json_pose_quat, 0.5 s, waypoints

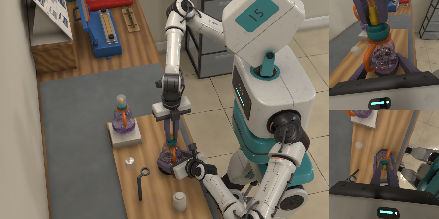R 392 -13 190, 0 0 -100, -98 -18 0, 19. L 394 -19 53, 34 -78 -53, -92 -40 0, 93. Camera 621 1199 1533, -12 -71 -70, -98 18 -1
{"right": {"position": [0.392, -0.013, 0.190], "rotation": [0.001, -0.768, 0.640, 0.000], "gripper": 0.019}, "left": {"position": [0.394, -0.019, 0.053], "rotation": [0.267, 0.732, -0.477, 0.406], "gripper": 0.093}}

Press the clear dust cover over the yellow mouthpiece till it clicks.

{"right": {"position": [0.392, -0.013, 0.206], "rotation": [0.001, -0.767, 0.641, 0.001], "gripper": 0.034}, "left": {"position": [0.393, -0.019, 0.053], "rotation": [0.264, 0.733, -0.481, 0.402], "gripper": 0.080}}
